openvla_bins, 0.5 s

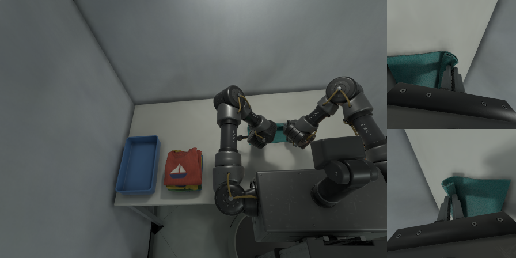R 513 -17 1173, 5 -31 95, 9 95 30, 7. L 341 -13 1197, 19 -30 93, -9 -95 -29, 4. Base. Camera 1074, -14 -55 -83

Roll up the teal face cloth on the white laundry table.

130 132 134 128 128 128 12 130 135 131 130 127 129 2 128 128 128
